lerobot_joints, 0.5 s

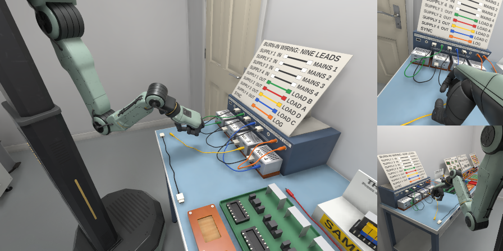R joints 75 4 122 28 -99 -7, 318 -378 85, 21 25 -94, 64 -76 -6, 9, tips 22 36 128, 24 77 130, 8 52 90, -13 48 80. Torso joints 671. Base. Camera -209 -826 547, 64 55 -53, 63 -77 -4
{"j1.pos": 74.7, "j2.pos": 4.4, "j3.pos": 121.8, "j4.pos": 28.1, "j5.pos": -98.6, "j6.pos": -6.9, "grip.pos": 8, "thumb_x.pos": 22.1, "thumb_y.pos": 36.3, "thumb_z.pos": 128.4, "index_x.pos": 23.5, "index_y.pos": 76.6, "index_z.pos": 130.3, "middle_x.pos": 8.0, "middle_y.pos": 52.2, "middle_z.pos": 89.6, "ring_x.pos": -13.4, "ring_y.pos": 48.3, "ring_z.pos": 79.5, "t1.pos": 670.8, "forward.pos": 0.0, "left.pos": 0.0, "turn_left.pos": 0.0}

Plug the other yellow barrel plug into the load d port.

{"j1.pos": 76.0, "j2.pos": 1.2, "j3.pos": 120.1, "j4.pos": 39.4, "j5.pos": -104.2, "j6.pos": -24.8, "grip.pos": 8, "thumb_x.pos": 21.9, "thumb_y.pos": 36.5, "thumb_z.pos": 128.2, "index_x.pos": 23.5, "index_y.pos": 76.4, "index_z.pos": 130.3, "middle_x.pos": 8.0, "middle_y.pos": 52.0, "middle_z.pos": 89.4, "ring_x.pos": -13.5, "ring_y.pos": 48.3, "ring_z.pos": 79.6, "t1.pos": 670.8, "forward.pos": 0.0, "left.pos": 0.0, "turn_left.pos": 0.0}
